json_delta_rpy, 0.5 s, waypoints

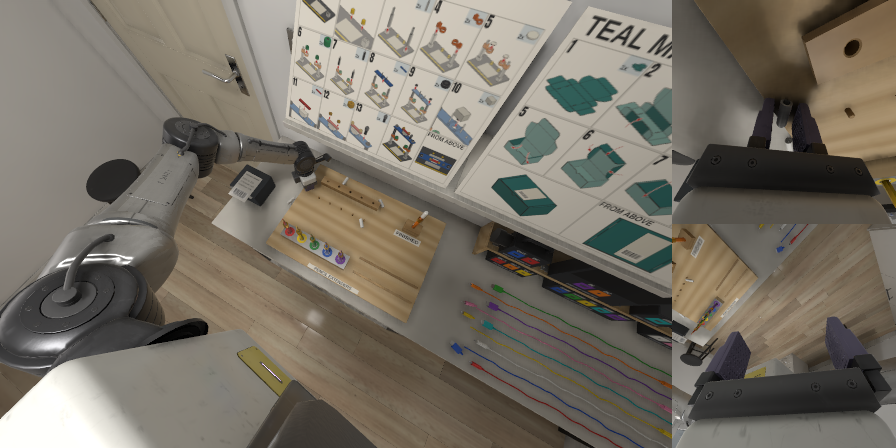R 300 -330 596, 0 0 -100, -39 -92 0, 94. L 516 410 31, -1 0 -100, -47 -88 0, 25. Base. Head 37 69. Camera 205 34 813, 29 22 -93, 60 -80 0

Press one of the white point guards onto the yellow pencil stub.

{"right": {"position": {"x": 0.0, "y": -0.1, "z": 0.3}}, "left": {"position": {"x": -0.3, "y": -0.4, "z": 0.0}, "rotation": {"roll": 0.1, "pitch": 0.1, "yaw": 0.0}, "grip": 0.00}, "base": {"forward": 0.0, "left": 0.1, "turn_left": 0.0}}
